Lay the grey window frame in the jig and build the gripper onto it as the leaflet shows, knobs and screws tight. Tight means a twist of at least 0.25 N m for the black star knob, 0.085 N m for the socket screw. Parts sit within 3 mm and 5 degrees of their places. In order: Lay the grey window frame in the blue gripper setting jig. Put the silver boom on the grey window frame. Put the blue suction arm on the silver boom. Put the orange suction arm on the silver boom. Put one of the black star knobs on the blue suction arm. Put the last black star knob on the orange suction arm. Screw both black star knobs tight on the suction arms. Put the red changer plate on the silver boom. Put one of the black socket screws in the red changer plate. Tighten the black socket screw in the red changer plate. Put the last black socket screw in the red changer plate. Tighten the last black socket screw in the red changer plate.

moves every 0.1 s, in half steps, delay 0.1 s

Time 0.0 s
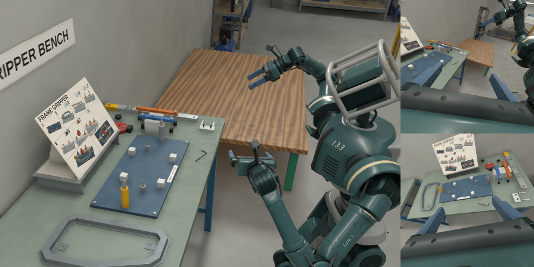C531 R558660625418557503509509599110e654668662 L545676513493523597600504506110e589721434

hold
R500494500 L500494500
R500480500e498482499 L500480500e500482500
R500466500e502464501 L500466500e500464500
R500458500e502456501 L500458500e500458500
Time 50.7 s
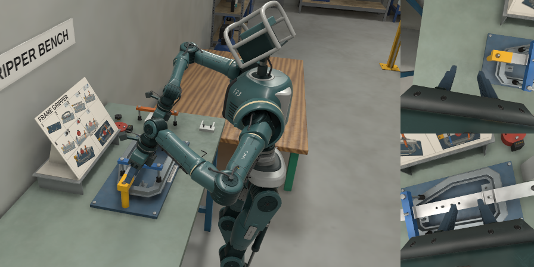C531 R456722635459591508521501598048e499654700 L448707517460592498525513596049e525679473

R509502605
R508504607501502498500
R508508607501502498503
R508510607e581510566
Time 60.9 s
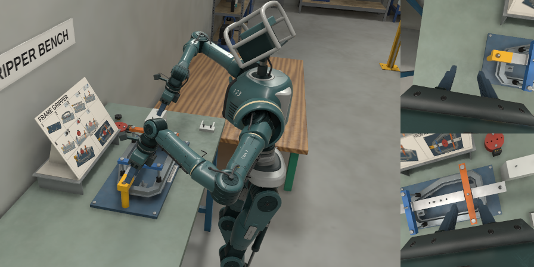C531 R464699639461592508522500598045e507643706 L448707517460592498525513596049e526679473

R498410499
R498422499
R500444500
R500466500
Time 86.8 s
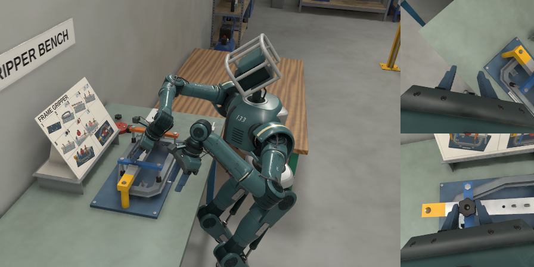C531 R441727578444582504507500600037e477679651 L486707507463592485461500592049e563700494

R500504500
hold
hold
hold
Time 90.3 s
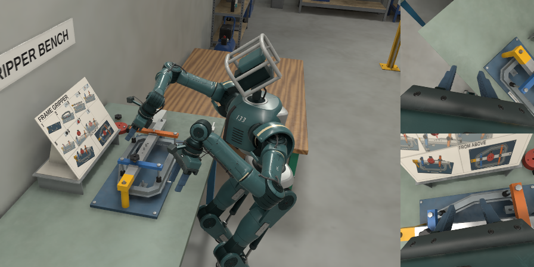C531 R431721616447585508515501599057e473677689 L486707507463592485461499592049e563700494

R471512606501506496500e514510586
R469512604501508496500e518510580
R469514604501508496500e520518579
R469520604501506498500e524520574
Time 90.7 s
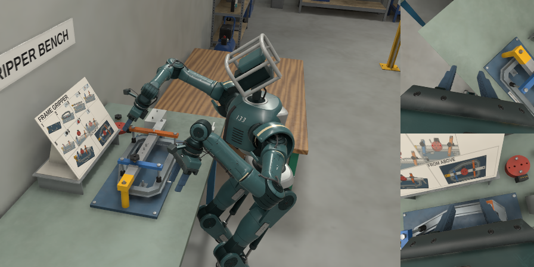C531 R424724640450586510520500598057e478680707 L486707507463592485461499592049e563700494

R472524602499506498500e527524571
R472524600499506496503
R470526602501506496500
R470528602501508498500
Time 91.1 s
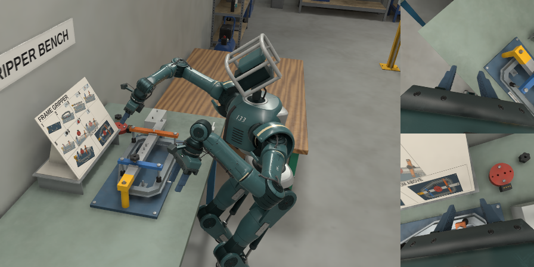C531 R418729663453587512524500597060e484686722 L486707507463592485461500592049e563700494

R472528602499508498500
R470528602499506498500
R470530602499506498500
R471532600501506496500e526514531
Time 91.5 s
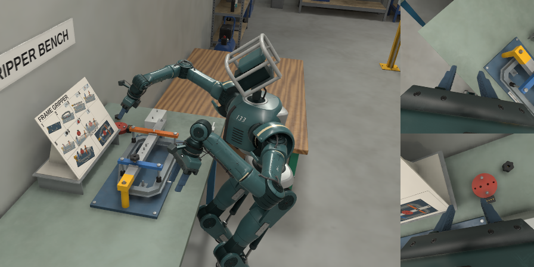C531 R412736686455588513529501596060e491692732 L486707507463592485461500592049e563700494

R471530600501506496500
R471530600499508498500
R472534600499508498500
R473536598499506498500
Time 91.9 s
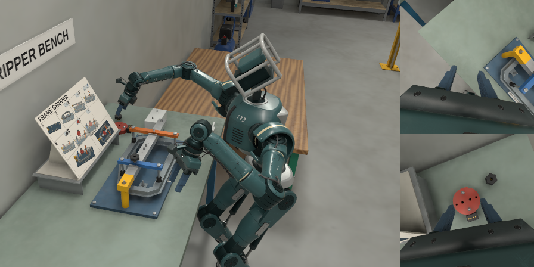C531 R406743708458590515534500594060e495695736 L486707507463592485461500592049e563700494

R473534592499506498500
R476534582
R483534558500504500500
R492532533
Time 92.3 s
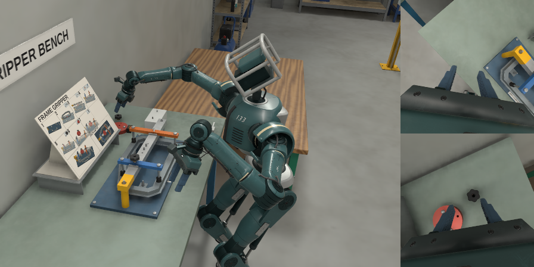C531 R401751727461591516538500593060e495698737 L486707507463592485461500592049e563700494

R496522513
R499514504
hold
R501502498
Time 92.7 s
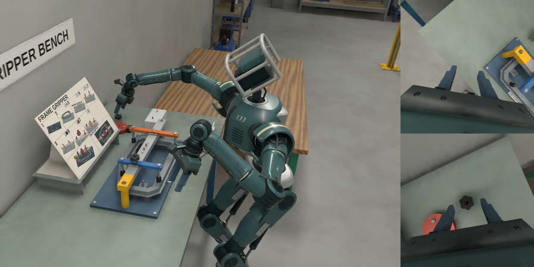C531 R400755730461591516539500592060e495699737 L486707507463592484461500592049e563700494

hold
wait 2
R498502499500498500500
R498506499500496500500
R494514498500492500500
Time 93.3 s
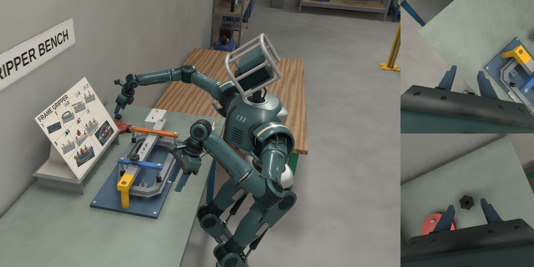C531 R400756730460590515537500593060e495700737 L486707507463592485461500592049e563700494

R492522498500490500500
R492528498
R492532500500496500500
R491528502e492502491
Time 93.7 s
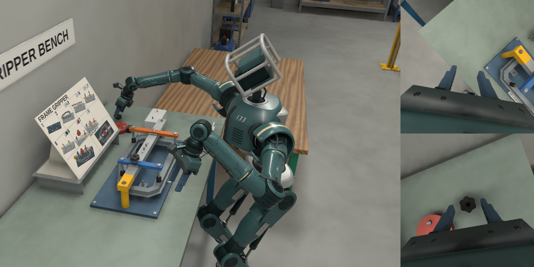C531 R398762730460591513532500595060e493701736 L486707507463592485461500592049e563700494

R495522503e492500493
R498514501e497502497
R500508500e497498497
Re498500499
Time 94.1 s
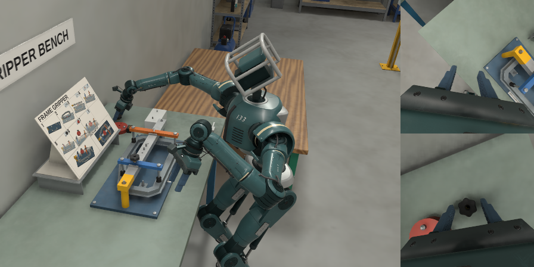C531 R397765730460591513532500595060e492701735 L486707507463592484461500592049e563700494

hold
R502502501
R500502500500500500460
R500500500500500500460
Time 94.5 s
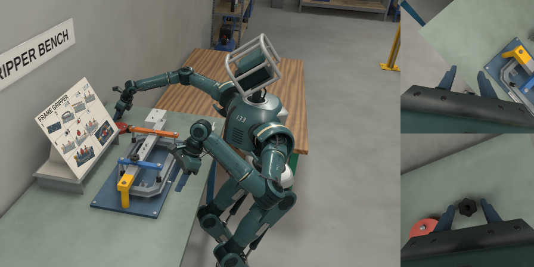C531 R397765730460591513532500595054e492701735 L486707507463592484461500592049e563700494

R501500498500500500460
R500500500500500500460
R500500500500500500490
R500500500500500500490
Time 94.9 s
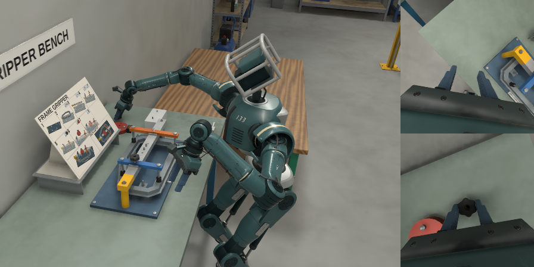C531 R397765730460591513532500595038e492701735 L486707507463592485461500592049e563700494

R500500500500500500490
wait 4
R501492498
R504480493500498500500
R513464479500492500500
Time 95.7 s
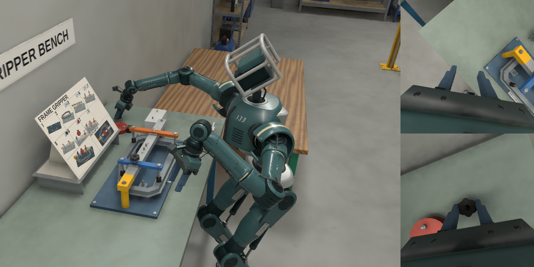C531 R398763729460591513531500595038e493701735 L486707507463592484461500592049e563700494

R523454463500486500500
R537450444501480498500
R548452429501476498500
R550452423500472500500
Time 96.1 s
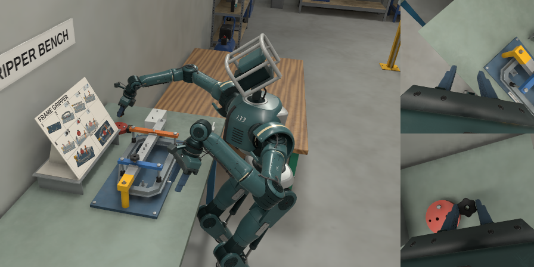C531 R405753718458591508518500598038e498699740 L486707507463592485461500592049e563700494

R552454422498472499500
R553456420499472498500
R553456420501472498500
R553458420500470500500e509486505
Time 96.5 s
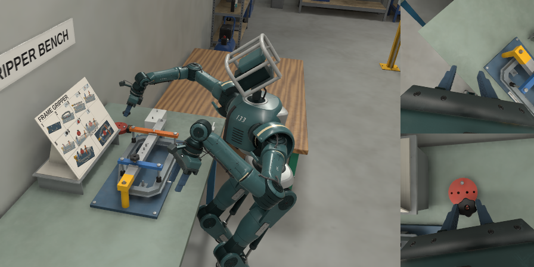C531 R417743700457590499496499600038e502698742 L486707507463592485461500592049e563700494

R555460418498470499500
R556460416499470498500
R554462416499472498500
R554464416498470499500
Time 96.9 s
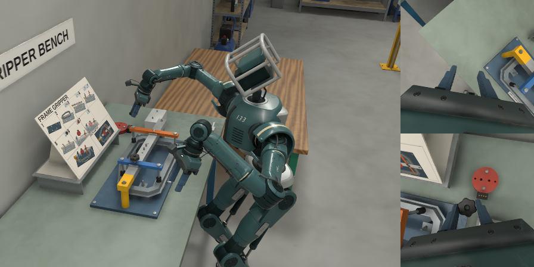C531 R428734682459591489474500597038e502695742 L486707507463592484461500592049e563700494

R556464416500470500500
R558466417500470500500
R558468417501470498500
R556470416499470498500e476470474
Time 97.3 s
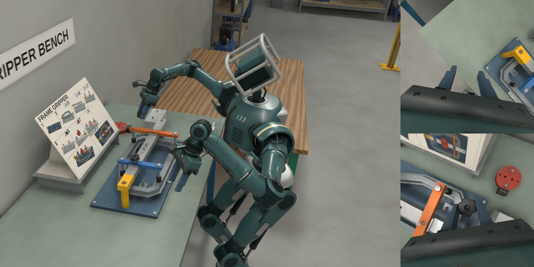C531 R441726663462591481453499588038e497692738 L486707507463592484461500592049e563700494

R556472416498470499500
R557474419500472500500
R553480426500474500500
R537492444498480499500
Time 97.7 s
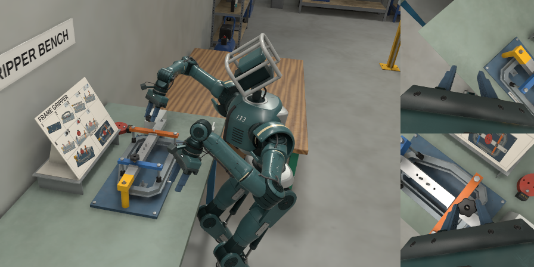C531 R453721645467591473435499576038e491685731 L486707507463592484461500592049e563700494

R525504464498486499500
R511510483
R504510495500498500500
R500506500
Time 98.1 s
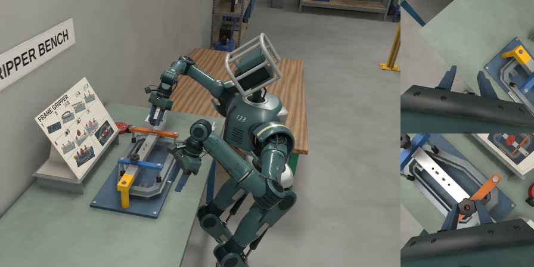C531 R456722640469591471430500572038e489685729 L486707507463592484461500592049e563700494

hold
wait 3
R500502500
R499506502
R499512502
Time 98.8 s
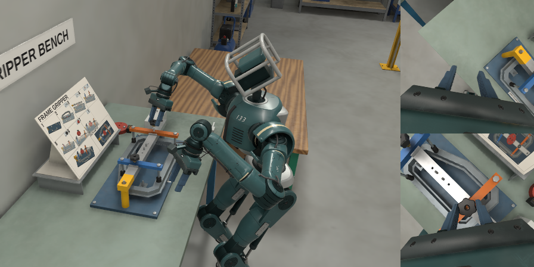C531 R456723640469591471430500572038e489685729 L486707507463592485461500592049e563700494

R498514501
R498514501
R500514500499500502500
R500514500
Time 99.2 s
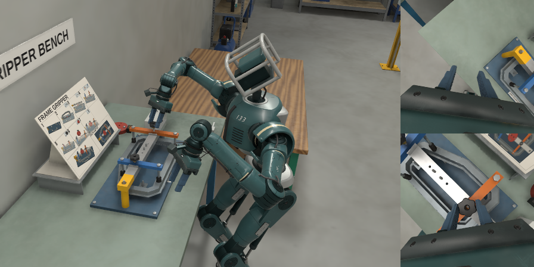C531 R456726641469590470430499572038e490687729 L486707507463592485461500592049e563700494

R500512500
R500508500
Re504492501
hold
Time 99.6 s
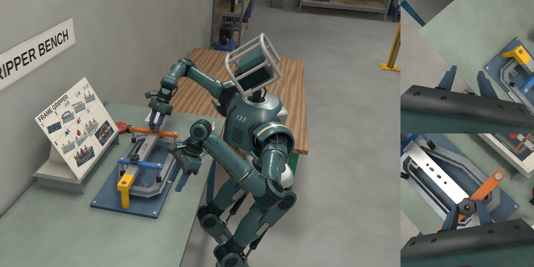C531 R456728641469590470430500572038e490687730 L486707507463592484461500592049e563700494

hold
hold
R500502500500500500520
hold
